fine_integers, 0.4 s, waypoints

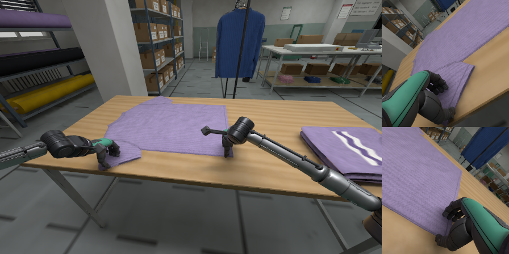R 633 -66 21, 5 0 -100, 100 -1 5, 44, tips 15 17 125, 21 76 125, 4 76 125, -12 77 122, -27 79 109. L 524 402 18, 5 1 -100, -100 1 -5, 43, tips 15 -18 124, 21 -76 125, 4 -76 125, -12 -77 122, -27 -79 109. Base. Head 8 24. Camera 178 13 453, 81 13 -57, 14 -99 -3
63341,-6596,2087,22091,21812,592,4412,1514,1707,12454,2094,7607,12527,408,7631,12511,-1237,7695,12173,-2734,7940,10934,52382,40191,1820,-21836,22003,-493,4321,1530,-1782,12423,2091,-7588,12515,411,-7617,12527,-1236,-7686,12166,-2733,-7880,10938,0,0,0,1386,4182

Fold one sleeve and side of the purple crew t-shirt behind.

63257,-6582,1503,22092,21813,587,4405,1522,1764,12425,2090,7550,12540,411,7651,12516,-1240,7651,12170,-2721,7946,10935,52455,40265,1271,-21841,21995,-487,4319,1543,-1752,12427,2088,-7512,12530,414,-7634,12531,-1239,-7669,12163,-2717,-7950,10933,-1,2,-3,1370,4182
